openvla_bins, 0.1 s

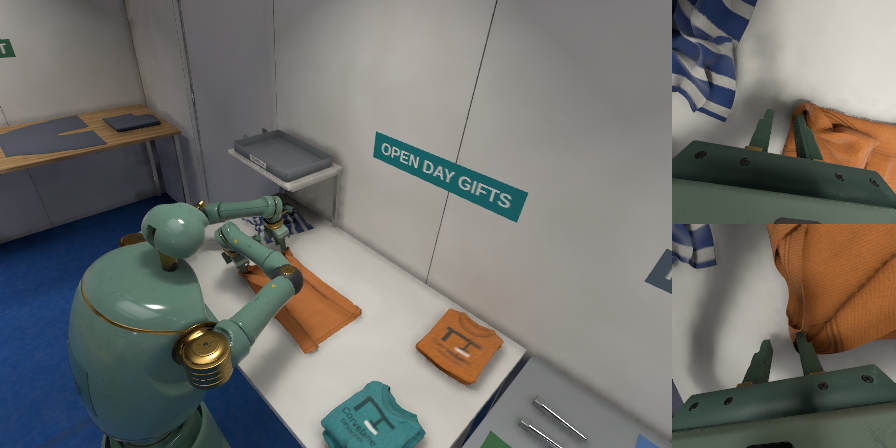R -357 153 1442, -3 55 83, 60 68 -43, 34. L -222 83 1544, 7 70 71, 65 51 -57, 29. Base. Camera 997, 5 -82 -56

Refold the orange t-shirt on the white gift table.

127 128 130 129 126 130 79 129 126 121 128 128 128 46 128 128 128
